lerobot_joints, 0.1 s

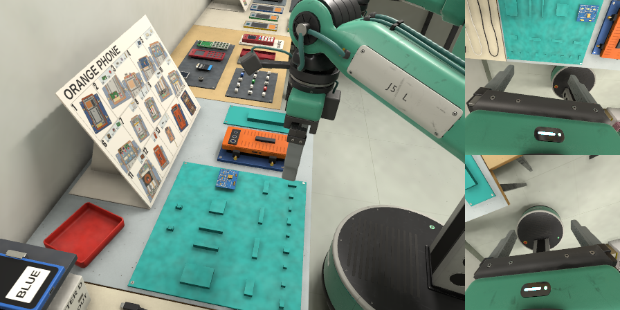R joints 92 36 -79 124 97 -99 88, 439 -104 959, 0 0 -100, 0 -100 0, 110. L joints 147 80 -130 108 102 -103 29, 462 506 1036, 0 3 -100, 5 -100 -3, 110. Torso joints 536. Base. Camera 423 982 1406, 23 -73 -64, -94 -34 6
{"right_j1.pos": 91.5, "right_j2.pos": 36.1, "right_j3.pos": -79.4, "right_j4.pos": 123.5, "right_j5.pos": 97.4, "right_j6.pos": -99.0, "right_j7.pos": 88.1, "right_grip.pos": 100, "left_j1.pos": 147.0, "left_j2.pos": 80.0, "left_j3.pos": -130.1, "left_j4.pos": 108.4, "left_j5.pos": 101.5, "left_j6.pos": -103.2, "left_j7.pos": 29.2, "left_grip.pos": 100, "t1.pos": 536.0, "forward.pos": 0.0, "left.pos": 0.0, "turn_left.pos": 0.0}

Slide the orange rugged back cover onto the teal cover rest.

{"right_j1.pos": 91.4, "right_j2.pos": 36.1, "right_j3.pos": -79.4, "right_j4.pos": 123.6, "right_j5.pos": 97.3, "right_j6.pos": -98.9, "right_j7.pos": 88.1, "right_grip.pos": 100, "left_j1.pos": 139.6, "left_j2.pos": 75.3, "left_j3.pos": -125.9, "left_j4.pos": 109.5, "left_j5.pos": 101.5, "left_j6.pos": -98.5, "left_j7.pos": 36.2, "left_grip.pos": 100, "t1.pos": 537.0, "forward.pos": -0.1, "left.pos": -0.1, "turn_left.pos": 0.0}
